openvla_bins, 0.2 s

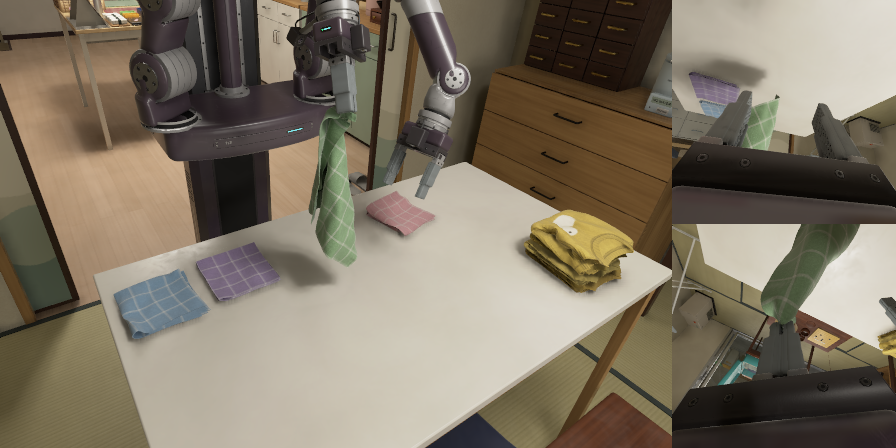R 16 -191 733, 10 99 9, 42 -12 90, 2. L 142 -79 938, -39 91 15, 73 40 -56, 71. Base. Camera 1420, 4 -83 -56

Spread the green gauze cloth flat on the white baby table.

126 127 129 121 108 127 0 131 133 123 120 135 142 192 128 128 128
